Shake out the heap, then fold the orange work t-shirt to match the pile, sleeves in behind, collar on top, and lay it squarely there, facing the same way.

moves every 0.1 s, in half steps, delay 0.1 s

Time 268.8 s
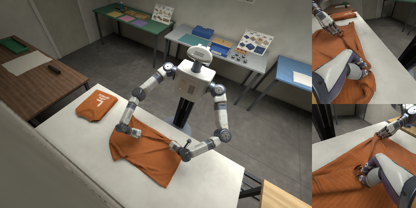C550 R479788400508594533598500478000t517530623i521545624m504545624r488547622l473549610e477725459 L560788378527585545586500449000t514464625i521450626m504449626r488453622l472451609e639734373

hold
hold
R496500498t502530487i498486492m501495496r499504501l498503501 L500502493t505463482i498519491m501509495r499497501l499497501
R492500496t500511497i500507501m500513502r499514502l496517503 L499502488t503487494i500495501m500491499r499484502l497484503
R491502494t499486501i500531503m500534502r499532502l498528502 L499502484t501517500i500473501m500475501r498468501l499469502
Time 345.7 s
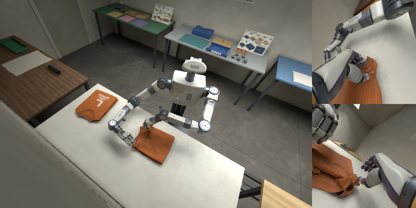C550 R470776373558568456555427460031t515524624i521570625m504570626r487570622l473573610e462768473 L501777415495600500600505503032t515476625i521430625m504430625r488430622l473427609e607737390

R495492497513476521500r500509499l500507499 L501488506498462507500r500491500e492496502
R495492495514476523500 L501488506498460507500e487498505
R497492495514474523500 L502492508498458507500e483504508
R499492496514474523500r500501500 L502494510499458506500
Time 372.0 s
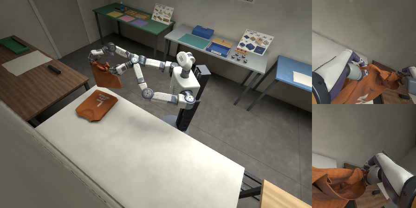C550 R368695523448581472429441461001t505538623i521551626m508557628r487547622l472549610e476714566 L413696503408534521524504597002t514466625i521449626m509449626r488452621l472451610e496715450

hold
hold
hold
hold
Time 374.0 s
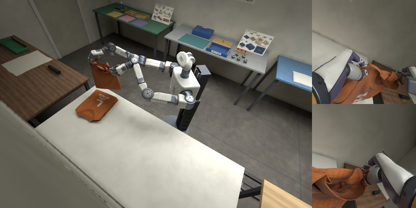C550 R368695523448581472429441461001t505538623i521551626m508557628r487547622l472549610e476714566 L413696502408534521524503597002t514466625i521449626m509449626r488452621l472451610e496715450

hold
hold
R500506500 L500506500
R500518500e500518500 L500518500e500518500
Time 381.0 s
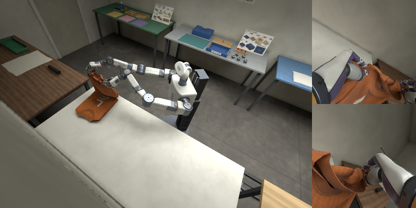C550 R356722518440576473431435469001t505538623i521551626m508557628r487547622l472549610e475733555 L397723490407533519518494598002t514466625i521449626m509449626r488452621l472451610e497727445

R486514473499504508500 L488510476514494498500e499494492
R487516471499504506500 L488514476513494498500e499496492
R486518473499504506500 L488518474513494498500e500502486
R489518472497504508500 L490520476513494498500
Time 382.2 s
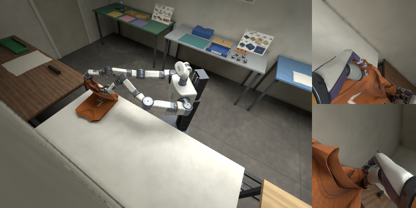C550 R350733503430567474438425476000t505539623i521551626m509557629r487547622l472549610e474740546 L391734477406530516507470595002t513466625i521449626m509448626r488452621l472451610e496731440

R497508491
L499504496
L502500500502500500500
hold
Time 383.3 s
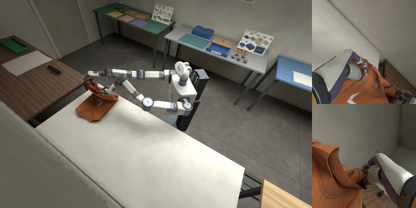C550 R350734502429566474438425478000t505539623i521551626m509557629r487547622l472549610e474742545 L390736475406529516506467594002t513466625i521449626m509448626r488452621l472451610e496733439

hold
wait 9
R498502498 L497504493502498498500
R499504496500500502500 L494510487506498499500
R499506492 L493516481508498499500
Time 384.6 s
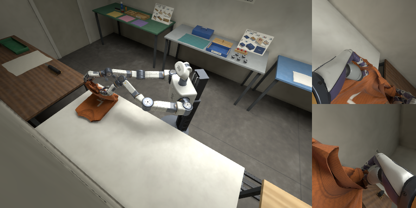C550 R350734502429565474439424478000t505539623i521551626m509557629r487547622l472549610e474742545 L390736475406530515505466594002t513466625i521449626m509448626r488452621l472451610e496733439

R499508492499502504500 L492520478511496498500
R500508490 L490522478511496498500e500502490
R500508488499502504500 L490522478513496498500e500500488
R500510488 L490522474513496498500e498504486
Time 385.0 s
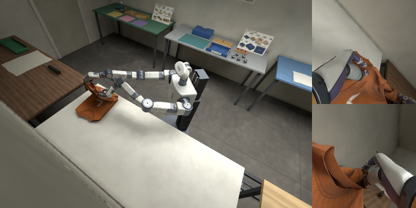C550 R350736500428564474440423478000t505539623i521551626m509557629r487547622l472549610e474744545 L388740471406529515503460592002t513466625i521449626m509448626r488452621l472451610e496735438

R498512486499500504500 L491526472515494496500e500520490
R498514486499500504500 L489530472515494496500e499524492
R501516484499502504500 L489532472515494496500e499532494
R501514482497502504500 L487530471514494498500e497528495
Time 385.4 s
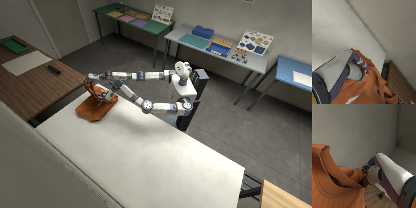C550 R350738497426562474441422479000t505539623i521551626m509557629r487547622l472549610e474746543 L386746465406529515499451587002t513466625i521449626m509448626r488452621l472451610e495737435

R501514480e501508492 L489532472517494497500e501530496
R502518478499500504500e502512486 L489532472517492497500e498532500
R501516480499500504500e503516484 L489534472519492495500e503528505
R502520476499500506500 L488536474521490496500e503528509
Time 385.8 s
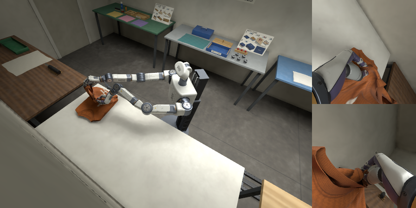C550 R350741493425560474443420480000t505539623i521551626m509557629r487547622l472549610e475748541 L384752460406530514494442581002t513466625i521450626m509448626r488452621l472451610e495743435

R502518476 L489536472521490496500e503526509
R504522474499500504500 L490538474521490496500e503524509
R504520474497500504500 L490536474521492496500e501520506
R506522475497500504500 L492538476521492496500e499518508
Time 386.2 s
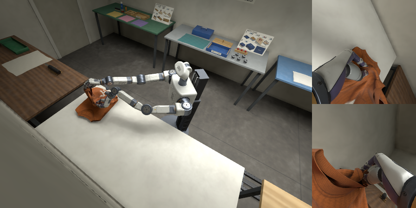C550 R351745489423558473446418481000t505539623i521551626m509557629r487547622l472549610e475752538 L382759454406531512487432572002t512466625i521450626m509448626r488452621l472451610e496748437

R504520476 L490536478519490497500e502512511
R506518477500500502500 L491534480519490497500e504512511
R506518479500500502500 L493534481519492495500e502510513
R505518483 L495532483519492495500e502508511
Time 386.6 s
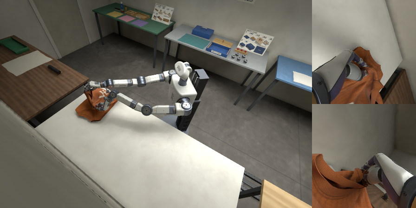C550 R352749484422556473447417481000t505539623i521551626m509557629r487547622l472549610e477755534 L380766450406531511482423561002t512466625i521450626m509448626r488452621l472451610e496751438

R505514483 L494532485517492497500e498504512
R504514487 L494530487515492496500e502500511
R504514487 L496528487515492496500e500498510
R504512489 L496524489513494496500e503496509
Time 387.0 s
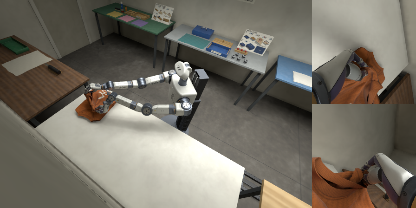C550 R353752481422556472447417481000t505539623i521551626m509557629r487547622l472549610e478758531 L379772447406532510477417551002t511466625i521450626m509448626r487452621l472451610e496752441

R504510489 L497520491511496498500e499498506
L499514494506496499500
hold
hold
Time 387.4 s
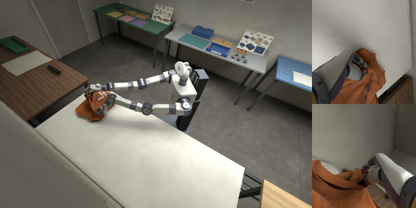C550 R353754479422556473447417481000t505539623i521551626m509557629r487547622l472549610e478759529 L378776446406533509475414545002t511466625i521450626m509448626r487452621l472451610e496752442

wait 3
R500500500 L500498498t509458479i497521489
Lt508467485i499512495m496509495r500500499l499497500
L502498498t505487495i500498499m496497498r500490500l499490501
L502498498t504505500i499486501m497488500r500486500l500484500
L502498498t504508500i499484500m498487499r501489500
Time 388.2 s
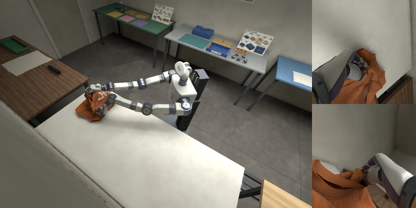C550 R353754479422556472447417481000t505539623i521551626m509557629r487547622l472549610e478759529 L378775446406533509475414545003t512465624i523449626m506446626r487448622l472447610e496752442

L502498498t503511501i498486499m498489499r501490500l501494499
L504498501t501506500i499494499m499496499r500494500l500495499
L502496500t500502500i499499500r500497500l500496500
L502496500t499500500i500502500m500501500l500497500
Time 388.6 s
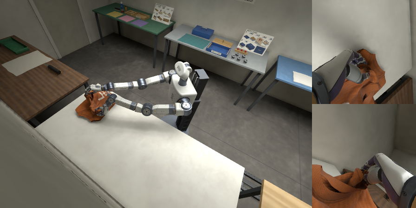C550 R353754479422556472447417481000t505539623i521551626m509557629r487547622l472549610e478759529 L379775445406533509474414545026t516473624i521432625m504432625r488433622l472434609e496753441

L502498498t499499500
hold
hold
hold
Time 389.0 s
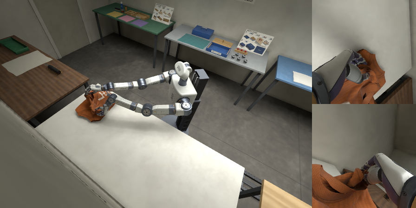C550 R353754479422556472447417481000t505539623i521551626m509557629r487547622l472549610e478759529 L379775445406533509475414545024t515473624i521434625m504433625r488433622l472431609e496754440

hold
hold
L500500502
hold
L500498502
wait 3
L513496498
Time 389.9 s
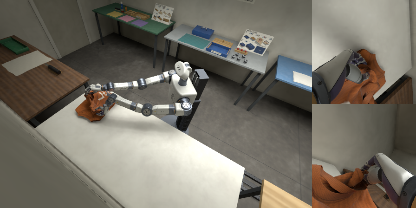C550 R353754479422556472447417481000t505539623i521551626m509557629r487547622l472549610e478759529 L379775445406533509474414545024t515473624i521434625m504433625r488433622l472431609e496754440

L525494496
L536492494
L539488495
L545484496
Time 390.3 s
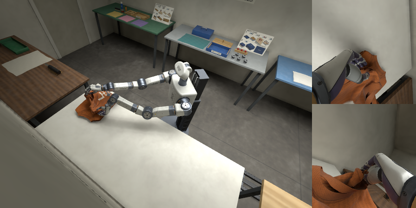C550 R353754479422556472447417481000t505539623i521551626m509557629r487547622l472549610e478759529 L384773445406533509474414545024t515473624i521434625m504433625r488433622l472431609e498760437

L548480494498502500500
L550478494488504498500
L549474496476508496500e509520471
L551472501468510495500e507510471
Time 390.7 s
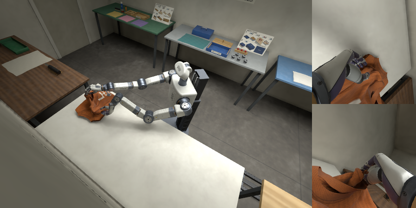C550 R354754479422556472447417481000t505539623i521551626m509557629r487547622l472549610e478759529 L394769444406534509475417550024t515473624i521434625m504433625r488433622l472431609e500769432

L551470501463512494500e506508479
L551468501463510494500e505506485
L548464502461510493500
L544462502463510494500
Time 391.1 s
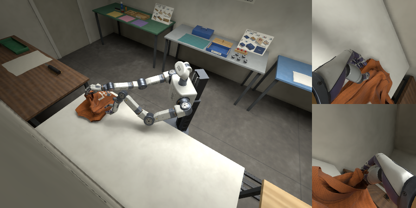C550 R354754479422556472447417481000t505539623i521551626m509557629r487547622l472549610e478759529 L404764444409540507476432569024t515473624i521434625m504433625r488433622l472431609e502771427

L540462503465512494500
L538464504466510494500
L534466504470508495500
L530470505474508496500
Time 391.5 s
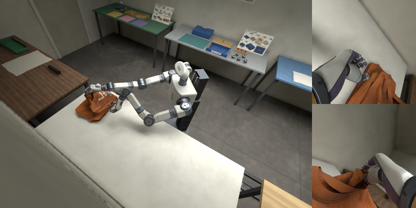C550 R354754479422556472447417481000t505539623i521551626m509557629r487547622l472549610e478759529 L412757445411545503479451585024t515473624i521434625m504433625r488433622l472431609e502770424

L524474504478506498500
L514484502486504498500
L506494501
hold
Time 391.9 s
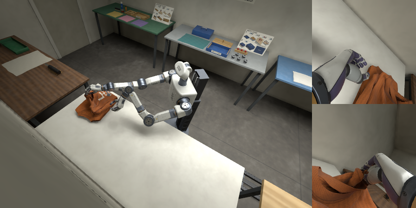C550 R354754479422556472447417481000t505539623i521551626m509557629r487547622l472549610e478759529 L416752445412547501481463591024t515473624i521434625m504433625r488433622l472431609e501768422

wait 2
R502500502
R501500504
R499500508 B500500501
R498500510500502500500 B500500503
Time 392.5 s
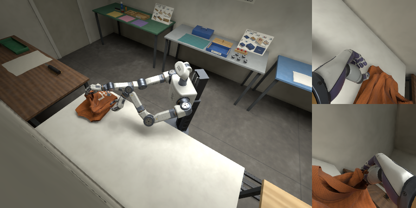C550 R354754480422556472447417481000t505539623i521551626m509557629r487547622l472549610e478760529 L416753445412547501481463591024t515473624i521434625m504433625r488433622l472431609e501768422

R500498514 B500500505
R501500516500502500500 B500500505
R498498522500504500500 B500500506
R499500526 B500500507
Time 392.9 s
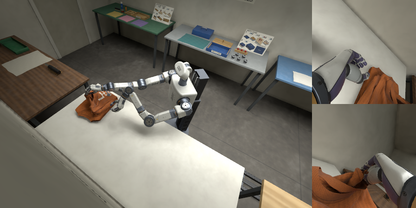C550 R354754479422556473447417481000t505539623i521551626m509557629r487547622l472549610e478761530 L417753443412547500480463591024t515473624i521434625m504433625r488433622l472431609e502768421

R499500528500504500500 B500500509
R500500533500504500500 B500500509
R499500536500504500500 B500500510
R498500540500504500500 B500500511
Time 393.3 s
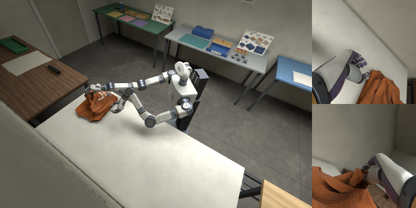C550 R354754479422556473447417482000t505539623i521551626m509557629r487547622l472549610e477764530 L418753439412547498477463590024t515473624i521434625m504433625r488433622l472431609e504768419

R497500542500506500500 B500500512
R498500545500506500500 B500500513
R499500547500506500500 B500500514
R498500551500506500500 B500500515
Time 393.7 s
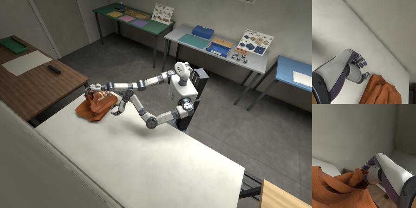C550 R354754479422556472447417481000t505539623i521551626m509557629r487547622l472549610e476767530 L421753432412547494474463589024t515473624i521434625m504433625r488433622l472431609e507768416

R498500557500508500500 B500500516
R497498557500508500500 B500500517
R497500562500508500500 B500500517
R498500562500508500500 B500500518
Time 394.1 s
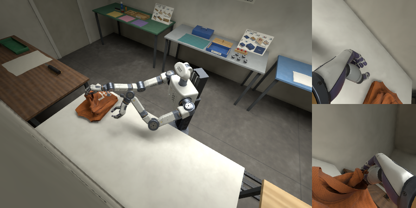C550 R354754478422556473447417481000t505539623i521551626m509557629r487547622l472549610e475771531 L424753424413547490470463588024t515473624i521434625m504433625r488433622l472431609e511768412

R498500568500508500500 B500500519
R499500569500508500500 B500500520
R497498571499508502500 B500500520
R498502571500508500500 B500500521
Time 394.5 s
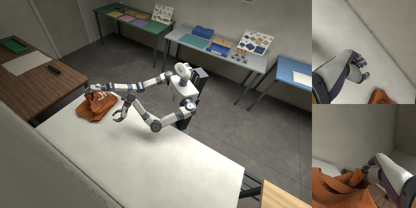C550 R354754478422556472447417481000t505539623i521551626m509557629r487547622l472549610e473774531 L428753415413547485465463586024t515473624i521434625m504433625r488433622l472431609e516768408

R498500574500510500500 B500500521
R498500577500510500500e503516546 B500500522
R498500579500510500500 B500500522
R496500579500510500500 B500500523
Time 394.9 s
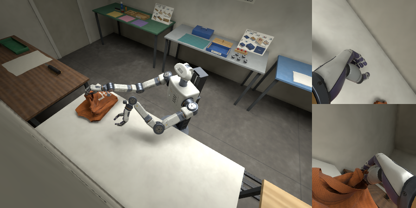C550 R354754478422556472447417481000t505539623i521551626m509557629r487547622l472549610e472778532 L434753405414547480459463583024t515473624i521434625m504433625r488433622l472431609e522768404

R496500582500510500500 B500500523
R496500582500510500500 B500500524
R497500586500510500500 B500500524
R498498587500510500500 B500500525
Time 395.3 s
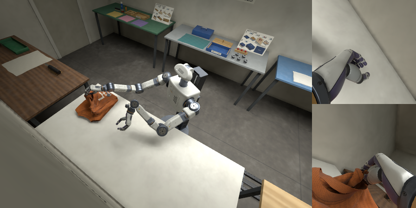C550 R354754478422556472447417481000t505539623i521551626m509557629r487547622l472549610e470781533 L441753395416547474454463580024t515473624i521434625m504433625r488433622l472431609e528768399

R498500588500512500500 B500500525
R497500586500512500500 B500500525
R496500589500512500500 B500500525
R496500589500510500500 B500500525
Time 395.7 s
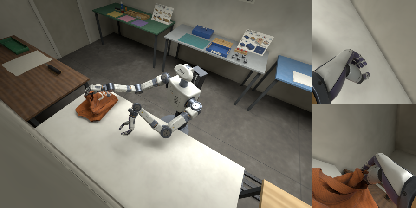C550 R354754477422556472447417481000t505539623i521551626m509557629r487547622l472549610e468783533 L449753384418547467448463577024t515473624i521434625m504433625r488433622l472431609e536768395

R496500588500510500500 B500500525
R496500589500512500500 B500500525
R497500588500512500500 B500500526
R497498589500512500500 B500500526
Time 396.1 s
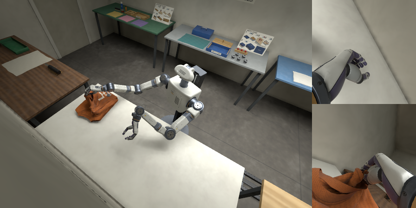C550 R354754477422556472447417481000t505539623i521551626m509557629r487547622l472549610e466785534 L458753374421547461442463573024t515473624i521434625m504433625r488433622l472431609e543768392

R498500589500510500500 B500500525
R497500587500510500500 B500500525
R497500588500512500500 B500500525
R497500587500512500500e510502553 B500500525
